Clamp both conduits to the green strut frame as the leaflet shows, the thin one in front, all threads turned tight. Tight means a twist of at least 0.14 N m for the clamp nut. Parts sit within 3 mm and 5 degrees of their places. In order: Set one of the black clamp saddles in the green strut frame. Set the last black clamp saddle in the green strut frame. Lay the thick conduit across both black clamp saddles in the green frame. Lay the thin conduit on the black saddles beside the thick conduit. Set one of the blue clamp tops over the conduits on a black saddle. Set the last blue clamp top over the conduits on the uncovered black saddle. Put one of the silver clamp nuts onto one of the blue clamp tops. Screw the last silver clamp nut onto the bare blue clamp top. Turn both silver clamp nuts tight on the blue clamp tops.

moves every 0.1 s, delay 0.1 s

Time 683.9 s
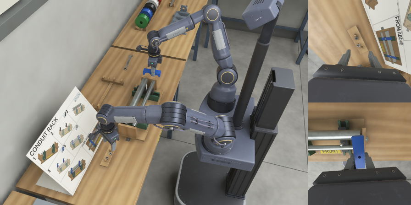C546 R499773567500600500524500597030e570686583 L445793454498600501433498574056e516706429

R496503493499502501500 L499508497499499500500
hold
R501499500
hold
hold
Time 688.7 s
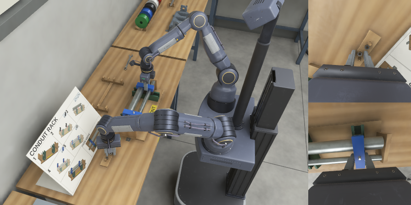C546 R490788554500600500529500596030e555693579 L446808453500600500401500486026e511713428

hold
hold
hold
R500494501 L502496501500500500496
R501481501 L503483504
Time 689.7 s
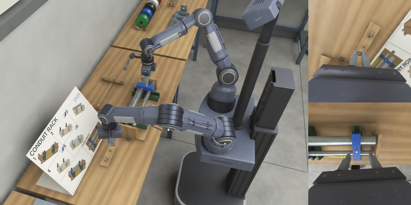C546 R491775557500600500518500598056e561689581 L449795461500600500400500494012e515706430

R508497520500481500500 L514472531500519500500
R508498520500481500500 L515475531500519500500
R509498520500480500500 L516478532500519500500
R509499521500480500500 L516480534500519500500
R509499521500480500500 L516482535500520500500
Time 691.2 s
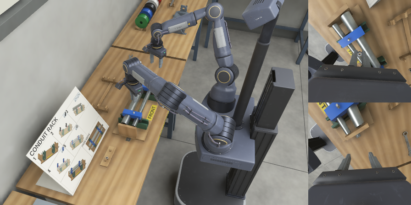C546 R503773589500600500423500564056e578689594 L474774516501600500445500583012e516700451

R509499520500481500500 L518503538501520500500
R508499520500483500500 L517503537500519500500
R508499520501487500500 L518504538500519500500
R508499517501492500500 L519505541500518500500
R506499513500496500500 L519506540501516500500
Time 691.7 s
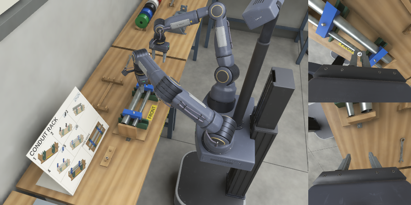C546 R508773600500600500407500538056e582689596 L483775536500600500476500597012e513704465

L517505536501511500500
L514504529501506500500
R501499498 L510503520500503500500
L506501510
L502500503
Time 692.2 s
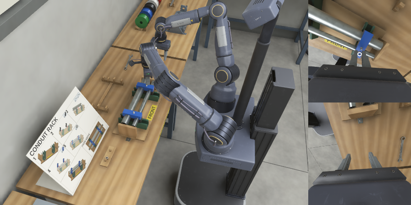C546 R509773603500600500406500534056e583689597 L491778553501600500494500600012e513709479

L501499500
hold
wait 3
R500499498 L500500498
hold
L501499498
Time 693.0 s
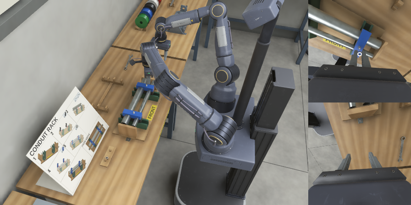C546 R509773603500600500406500535056e583689597 L492778555500600500494500600012e513710480

L501499498
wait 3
L501499499
hold
hold
L497502499
L493504498500500501500
L494505498
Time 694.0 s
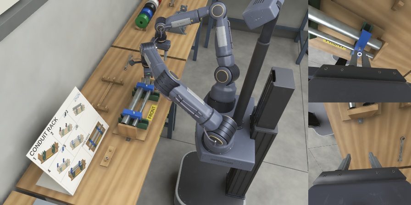C546 R509773603500600500406500535056e583689597 L491779554500600500494500600012e513710479

L498504499
L500504499
L501503498
L501502498
L501502499
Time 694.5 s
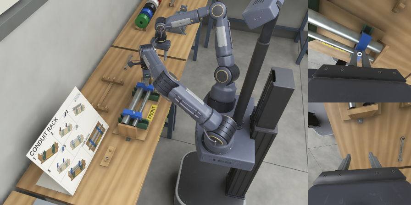C546 R509773603500600500406500535056e583689597 L489781554500600500494500600012e512711480

L501503499
L501504499
L501504499
L501502499
L501501499
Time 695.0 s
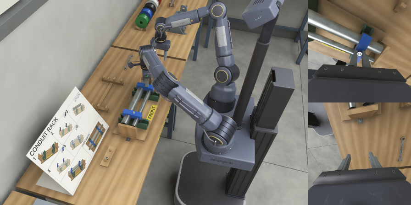C546 R509773603500600500406500535056e583689597 L489783554500600500494500600012e512712480

hold
hold
L501501499500500500528
hold
hold
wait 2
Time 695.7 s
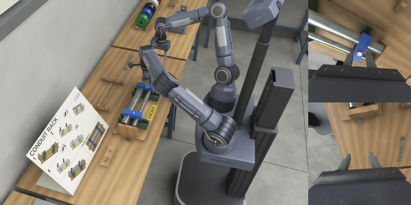C546 R509773603500600500406500535056e583689597 L489783554500600500494500600040e512712480

hold
L500492497
L499480494
R498499491500498500500 L495471484
R493500479500496500500 L489469470500499500500
R488501468501491500500 L484473458500496500500
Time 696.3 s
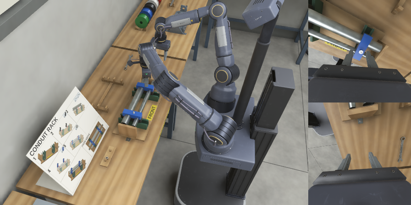C546 R509773602500600500406500534056e583689597 L488777552500600500494500600040e513709477

R486501463501486500500 L481477451500494500500
R485502461500482500500 L480483448500493500500
R485502462500481500500e480505495 L479488447500493500500
R485502461500481500500 L479492447500493500500
R485501460500481500500 L479494445500492500500
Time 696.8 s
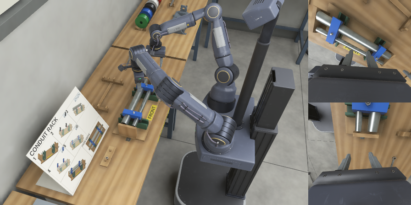C546 R501774585501600500400501510056e575691596 L478766528499600500484500599040e514702458

R485501462500481501500 L479497446500492500500
R485502462499481501500 L478499446500492500500
R485502462500482500500 L479501446500492500500
R486502464500483500500 L479502447500492500500
R488501467500486500500 L479506447499492500500
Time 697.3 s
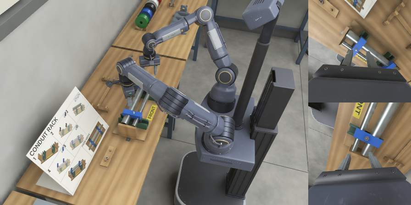C546 R492775565500600500403500476056e562695592 L466765500499600501470499596040e518700441

R490501473500492500500 L479512447499492500500
R493500481500490500500 L480518450500492500500
R497500492499481501500 L481523453500492500500
R500500498499469500500 L482529455500492500500
R502500501500461500500 L484534458500493500500
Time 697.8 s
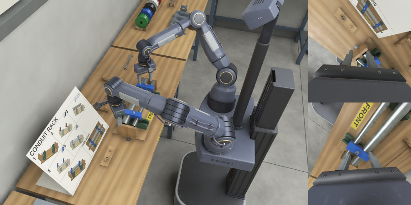C546 R487776553500600500412500452056e554699589 L454773474500600500457500590040e519702430

R501499500500456500500 L484537460500493500500
R501499500500455500500 L485539462499493500500
R501499501500455500500e497507506 L487535466499495501500
R502500501500453500500 L489530470500497501500
R502500500500456500500 L492521478
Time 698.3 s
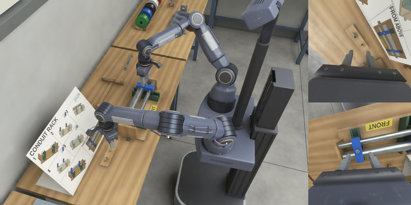C546 R487776553500600500468500405056e553702593 L446792454500600500446500584040e514711423

R501500500500463500500 L495514486500499500500
R501499501500475500500 L497506493
R501499501500487500500 L500502498
hold
hold
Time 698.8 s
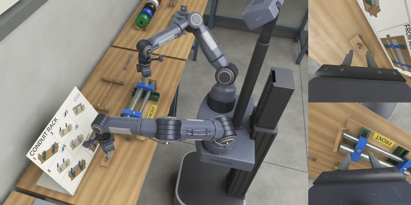C546 R487776553500600500523500403056e552705596 L442799447500600500445500584040e513715421

hold
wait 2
L501498502
R502500501
hold
R501499501
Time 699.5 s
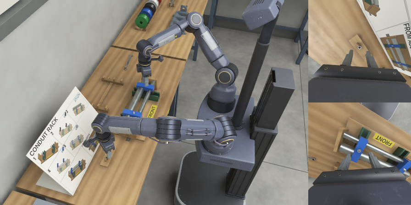C546 R487776554500600500523500403056e552706596 L443798447500600500445500584040e513715421

hold
hold
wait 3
L501499501500488500486
L501499501500476500500
L501499501500465500500
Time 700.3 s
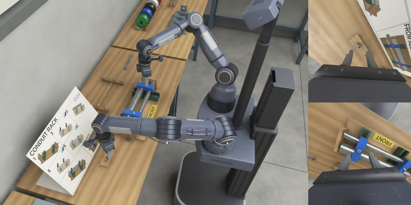C546 R487776554500600500523500403056e552706596 L443798447500600500441500581040e513715421

L501499500500461500500
L501499500500462500500
L501499500500469500500
L501502500500478500500
L500504501500486501500
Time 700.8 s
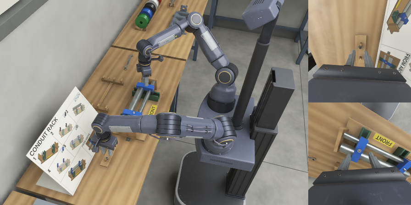C546 R487776554500600500523500403056e552706596 L443799448500600500405500531026e513713424

L500505501500489500500
L500505501500489500500
L499506501500488500500
L499506500500488500500
L500505500500488500500
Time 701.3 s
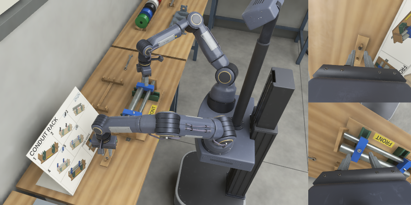C546 R487776554500600500523500403056e552706596 L442801448500600500400500508026e512713425

L500505500499490500500
L501508501
L500512501500498500500
L500512500
L501509500
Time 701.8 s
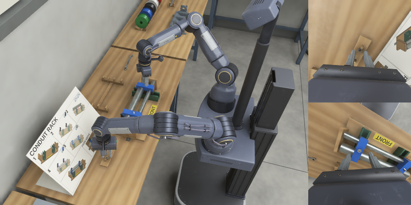C546 R487776554500600500523500403056e552706596 L441806448500600500400500494026e510715426

L502504500
hold
L501500500
hold
L501500500500500500483
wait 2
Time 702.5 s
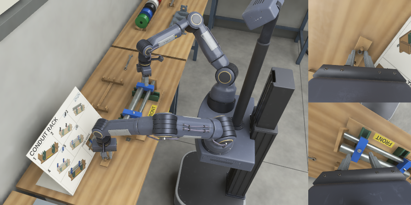C546 R487776554500600500523500403056e552706596 L441808448500600500400500494026e509716426

hold
hold
hold
L501498500
L502485501500500500497
L502468502500501500497
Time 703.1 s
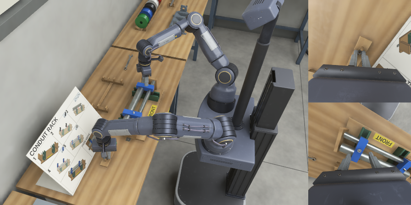C546 R487776554500600500523500403056e552706596 L441808448500600500400500494012e509716426

L504453505500502501497
L505447508500504500505
L509445515500506500500
L513450523500507500500
L520462533500508500500
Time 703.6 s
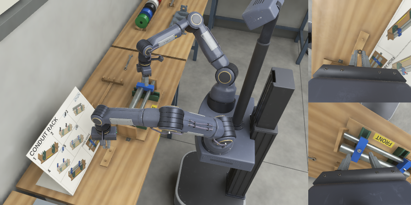C546 R487776554500600500523500403056e552705596 L443786451500600500400500499012e516707427

L525472544500509500500
L528486548500508500500
L529492552500508500500
L529497551500508499500
L529499551500508499500
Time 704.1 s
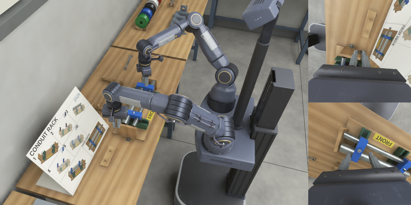C546 R487776554500600500523500403056e552706596 L456774473499600500401499514012e522698433

L529501551500507500500
L529503550500507500500
L526507544501506500500
L521510537501504500500
L515510524500502500500
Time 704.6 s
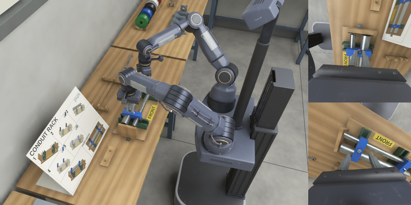C546 R487776554500600500523500403056e552706596 L470775498500600500404500527012e522696442

L510508516500501500500
L505504506
hold
hold
hold
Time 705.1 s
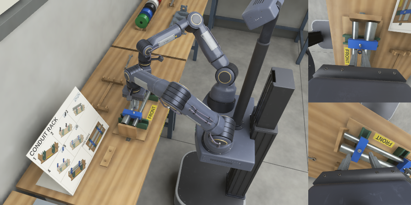C546 R487776554500600500523500403056e552706596 L475779506500600500404500529012e520696446

hold
hold
L500499499
hold
L500500499
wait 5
R503503500500504500468 L500501495
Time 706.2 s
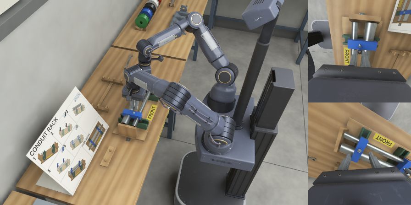C546 R487776554500600500523500403056e552706596 L474779506500600500404500529012e520696446

R504506501500507500500 L500503491
R504507501500509500500 L500504492
R503506500500510500500 L500504496
R503508500500508500500 L500504499
R503510500500505501500 L501503499
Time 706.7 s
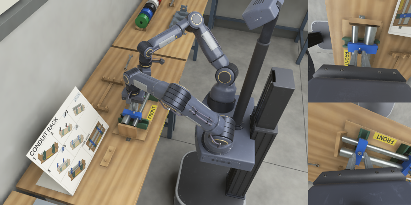C546 R488779554500600500510500400024e553705596 L474781503500600500404500529012e520697445

R502510501 L501503499
R501508500 L501502500
L501503500
L501502500
L501502499
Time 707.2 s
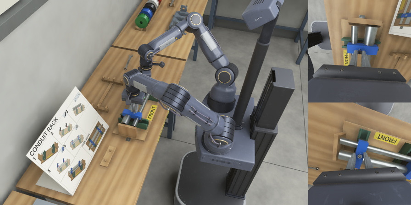C546 R489783554500600500507500400024e552706597 L474782503500600500404500529012e520697445

L501502500
hold
R501500500
R501500500
hold
R501499500500500500485
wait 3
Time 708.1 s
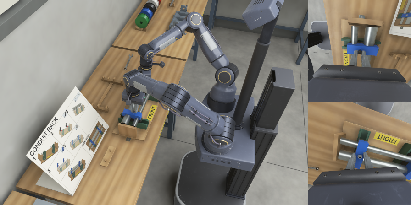C546 R489783554500600500507500400024e552706597 L474783503500600500404500529012e520697445

hold
hold
R501499500500504500500 L501501500500503500500
R501499500500522500495 L502501499500516500500
R501499500500542500504 L503501499500530500500
